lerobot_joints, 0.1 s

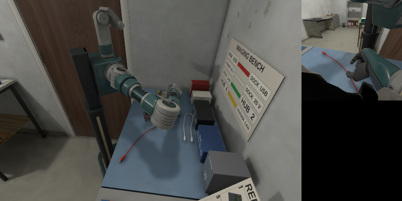R joints 76 82 -97 129 -59 109 102, 162 -299 904, -47 -39 -79, -76 64 14, 15, tips 15 26 125, 15 68 125, 6 43 74, -10 40 66, -21 39 60. Torso joints 641. Base. Camera -135 -869 1509, 38 71 -59, 88 -48 -1
{"j1.pos": 76.0, "j2.pos": 81.9, "j3.pos": -97.0, "j4.pos": 129.5, "j5.pos": -59.0, "j6.pos": 109.1, "j7.pos": 102.4, "grip.pos": 15, "thumb_x.pos": 14.8, "thumb_y.pos": 25.9, "thumb_z.pos": 124.6, "index_x.pos": 15.1, "index_y.pos": 67.8, "index_z.pos": 125.2, "middle_x.pos": 6.4, "middle_y.pos": 43.3, "middle_z.pos": 74.1, "ring_x.pos": -9.7, "ring_y.pos": 40.2, "ring_z.pos": 66.2, "little_x.pos": -21.1, "little_y.pos": 39.2, "little_z.pos": 59.8, "t1.pos": 640.9, "forward.pos": 0.0, "left.pos": 0.0, "turn_left.pos": 0.0}

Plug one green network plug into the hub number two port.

{"j1.pos": 77.4, "j2.pos": 75.5, "j3.pos": -94.8, "j4.pos": 123.9, "j5.pos": -55.6, "j6.pos": 110.3, "j7.pos": 104.0, "grip.pos": 15, "thumb_x.pos": 14.0, "thumb_y.pos": 25.3, "thumb_z.pos": 124.7, "index_x.pos": 15.0, "index_y.pos": 68.3, "index_z.pos": 125.2, "middle_x.pos": 6.3, "middle_y.pos": 43.4, "middle_z.pos": 74.6, "ring_x.pos": -9.8, "ring_y.pos": 40.1, "ring_z.pos": 65.7, "little_x.pos": -20.8, "little_y.pos": 39.3, "little_z.pos": 59.1, "t1.pos": 640.9, "forward.pos": -0.1, "left.pos": -0.1, "turn_left.pos": 0.0}
